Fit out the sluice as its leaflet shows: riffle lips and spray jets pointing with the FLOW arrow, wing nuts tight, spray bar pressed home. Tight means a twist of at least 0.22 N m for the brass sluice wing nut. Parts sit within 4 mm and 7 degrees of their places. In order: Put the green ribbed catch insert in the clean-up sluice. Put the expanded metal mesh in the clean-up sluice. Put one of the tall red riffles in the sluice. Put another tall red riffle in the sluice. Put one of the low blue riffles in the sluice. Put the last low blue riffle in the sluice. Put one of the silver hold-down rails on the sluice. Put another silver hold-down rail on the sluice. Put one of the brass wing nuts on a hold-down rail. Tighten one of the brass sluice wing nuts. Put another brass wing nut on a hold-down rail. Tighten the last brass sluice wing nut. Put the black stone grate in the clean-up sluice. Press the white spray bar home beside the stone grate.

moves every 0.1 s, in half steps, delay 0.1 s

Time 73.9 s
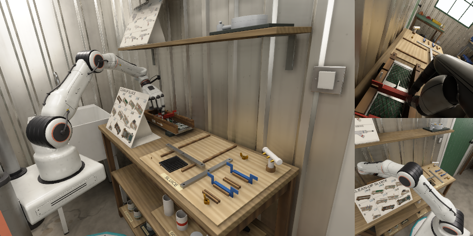C520 R468596550520598501548491413000t522557676i523575678m509564590r485560580l469559573e398506484

R497510496
R499502497501500498500
hold
hold
hold
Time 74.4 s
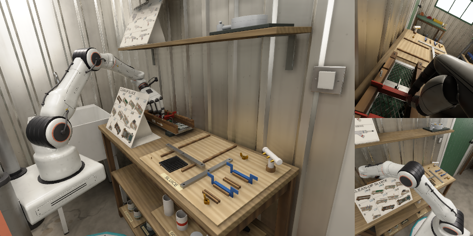C520 R468598550523597503548491413000t522557676i523575678m509564590r485560580l469559573e398506483

R499500497
R499502497502500501500
R499506497
R499508497
R499510497
R501510498
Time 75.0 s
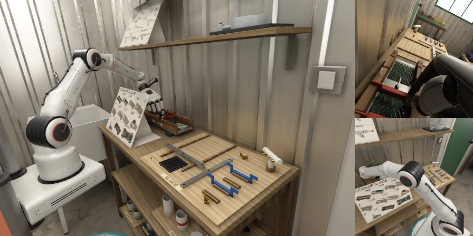C520 R468600550523597504548492413000t522557676i523575678m509564590r485560580l469559573e398506484

R501510498
R499510497
R499508497
R499506497
hold
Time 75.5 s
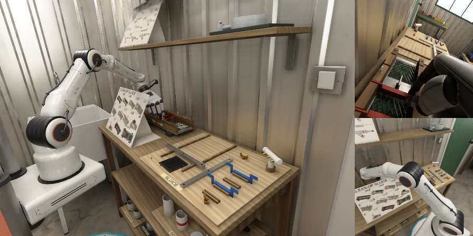C520 R468602550523597504548492413000t522557676i523575678m509564590r485560580l469559573e398507484

R499498497
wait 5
R501498498t503515495i503483494
R503498499t501507498i501492497
R505496503t500499500i500501500
R507496504
Rt501498500i500501500
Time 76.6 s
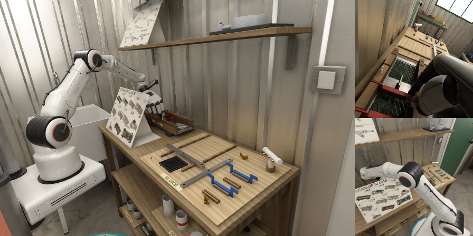C520 R469602551523597504548492412000t521556676i523577678m509564590r485560580l469559573e399508485

Rt501498500i500501500
Rt500496500i499504500
Rt500494500i499508499m500497505r500500504l501497504
Ri499506500m500499505r500498505l500498504
R501496498m500499510r500497510l501498508
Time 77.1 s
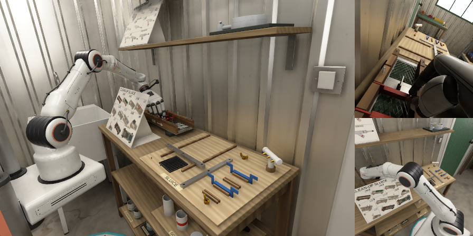C520 R469602551523597504548492413001t522550676i523582677m509562593r486560582l469557575e399508485

R502482496t500499501m500500508r500499506l501499506
R503464495m500501506r500500505l501500504
R521450481499496502500m500500503r500500503l500500502
R544448466499492502500m499500503r500500503l500500502
R566454448499488502500i500501500r500500503
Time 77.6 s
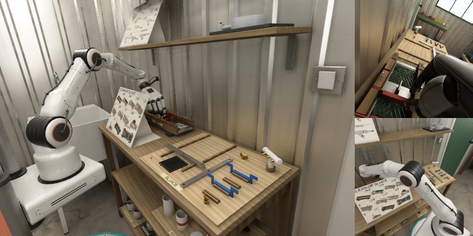C520 R472594549522597504550492414004t522548677i522584678m509562602r486558591l469556582e399503480

R577460436497484501500m500500503r500499502l501500502
R581466429497482501500m500500502l501499501
R581470424499480502500l501499501
R575478421497480501500
R573482413497476501500
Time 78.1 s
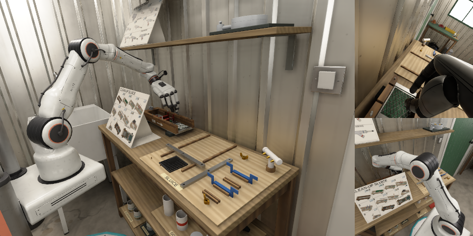C520 R496585529519598506565492425004t522548677i522585678m509562606r486557594l470555584e403494465

R568486409497474501500
R566486405497472501500
R561490405497472501500
R559492404499472502500
R557494404499470502500
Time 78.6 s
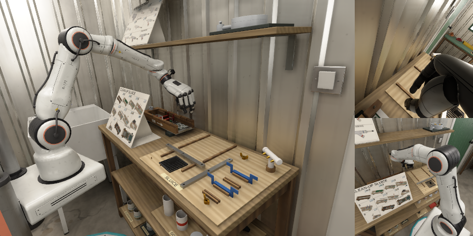C520 R512582507515599508582492443004t522548677i522585678m509562606r486557594l470555585e403486448

R556494403500470500500
R552496405500472500500
R551496403498470499500
R544496412500472500500
R538496425501478498500
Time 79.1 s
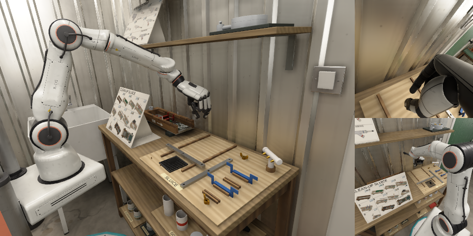C520 R528581482510599510595494469004t522548677i522585678m509562606r486557594l470555585e403483436

R533498434501480498500
R529500443501482498500
R525500450500486500500
R521498454500488500500
R519498458501488498500
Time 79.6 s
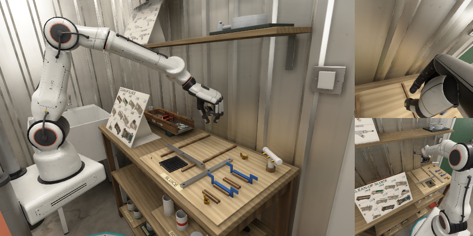C520 R536582466507599512599494486004t522548677i522585678m509562606r486557594l470555585e405483431

R521498459501488498500
R520500461500488500500
R516500463500488500500
R513498464503488499500
R516498463503490499500
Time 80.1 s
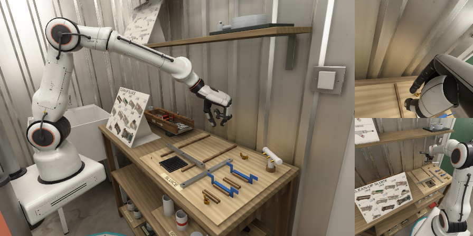C520 R542582456506599512600494497004t522548677i522585678m509562606r486557594l470555585e409485428

R517502462500490500500
R517502462500488500500
R516500459503488499500
R517500457503488499500
R518502451501486498500
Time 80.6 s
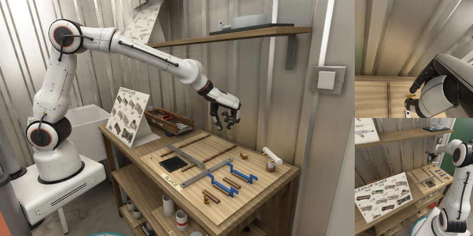C520 R547582445504599514599494509004t522548677i522585678m509562606r486557594l470555585e415487424

R520502447501484498500
R522504444502484501500
R522506437502482501500
R523510428503480499500
R523512418503480499500
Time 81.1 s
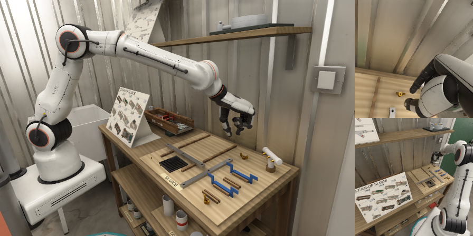C520 R554584427501599515596495527004t522548677i522585678m509562606r486557594l470555585e425493416

R521520410503480499500
R515528403503480499500
R508534403503480499500
R504536408503482499500
R503534423503486499500
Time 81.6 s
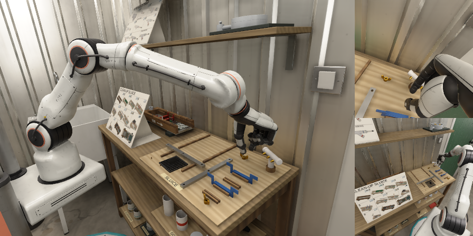C520 R559592404499599517590494543004t522548677i522585678m509562606r486557594l470555585e437506402

R501528440503490499500
R499522466
R499518488
R498512499
hold
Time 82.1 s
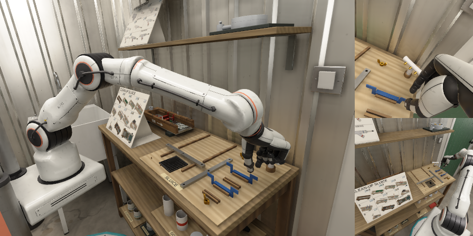C520 R559599393498598518587493549004t522548677i522585678m509562606r486557594l470555585e441513397

hold
hold
hold
R499498502500498500500
R498502504
R496516507
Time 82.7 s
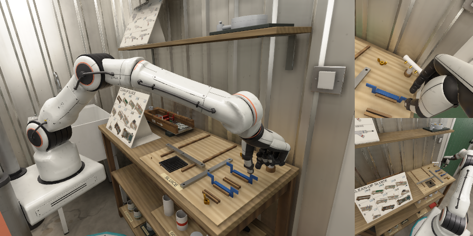C520 R560599393498598518587493549004t522548677i522585678m509562606r486557594l470555585e441513397

R496530512
R497536514
R497532514
R495524511
R497514505
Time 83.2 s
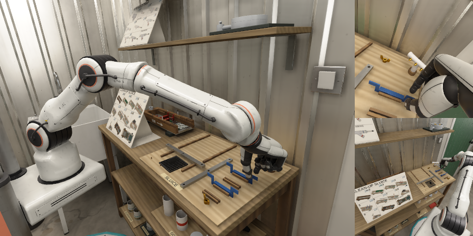C520 R559607396497598518587493549004t522548677i522585678m509562606r486557594l470555585e442514398

R498506504
hold
hold
R497498501
hold
hold
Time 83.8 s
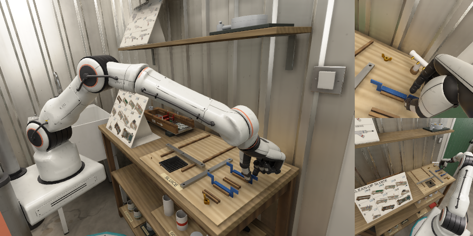C520 R559609397498598518587493549004t522548677i522585678m509562606r486557594l470555585e442514398

hold
hold
R496498503
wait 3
Rt499506500i500496500
hold
Rt500506499i500495500
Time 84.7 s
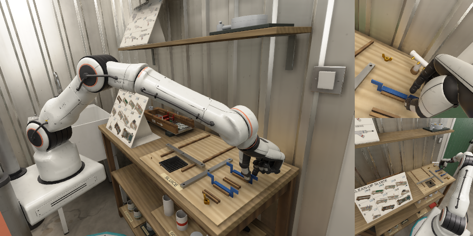C520 R559609397498598518587493549000t521551677i522584678m509562606r486557594l470555585e442514398

Rt500506499i500495500
Rt500505500i500495500
Rt500499500i501495500
R499496502t500501500
R499492502t501509497i501491497m500500497r500501498l500501498
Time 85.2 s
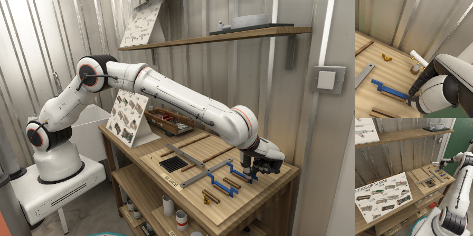C520 R559609397498598518587493549000t521555677i523577679m509562606r486557594l470555585e442514398

R497486501t502518494i502486494m500499495r500500496l501500496
R497478501t502521492i503482492r500500496l501501496
R498474499m500500495r500500496l501501496
R500476500i503481493m500500495r500500496l501501496
R497482501r500501496
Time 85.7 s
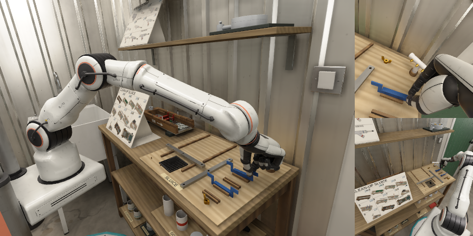C520 R559604397498598518587493549000t521558676i523576678m509562599r486557589l470557579e441513399

Rm500500496r500501496l500501497
Rm500500496r500501496l500501497
hold
Rm500500496r500501496l500501497
R497492505
